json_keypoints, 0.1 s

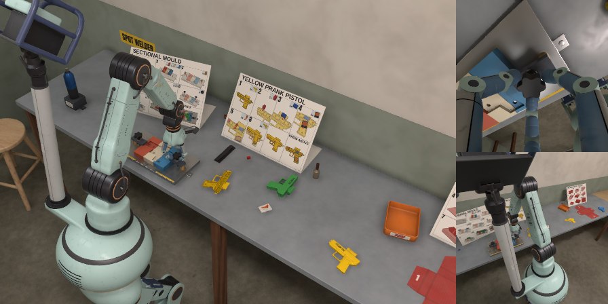R 367 51 79, 1 0 -100, -93 -38 -1, 32, tips 0 -25 146, 21 11 147, -21 12 146. Base. Camera -675 -955 1444, 59 42 -68, 58 -82 0
{"arm": {"points": [366.4, 51.3, 199.2, 391.4, 61.0, 79.4, 343.2, 41.3, 79.1], "thumb": [0.0, -25.0, 145.8], "index": [20.6, 10.7, 146.7], "middle": [-20.8, 11.8, 146.1]}, "base": [0.0, 0.0, 0.000]}

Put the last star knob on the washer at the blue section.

{"arm": {"points": [366.6, 51.2, 198.2, 393.6, 63.9, 78.4, 341.4, 38.5, 78.0], "thumb": [0.0, -28.5, 145.9], "index": [23.0, 12.8, 146.6], "middle": [-24.5, 13.8, 146.2]}}
